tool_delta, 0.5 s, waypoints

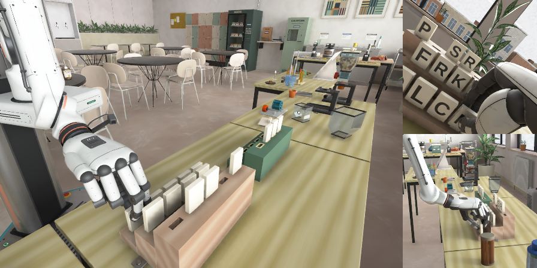R -135 346 351, 35 90 -26, 72 -43 -55, 8, tips 21 48 176, 33 77 177, 9 77 177, -14 57 88, -30 57 79. Base. Camera 418, 1 43 90, 100 -2 0

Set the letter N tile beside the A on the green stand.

R514513419498501500492t503528490i497488496m499488494r499502493l499502495 B500500500
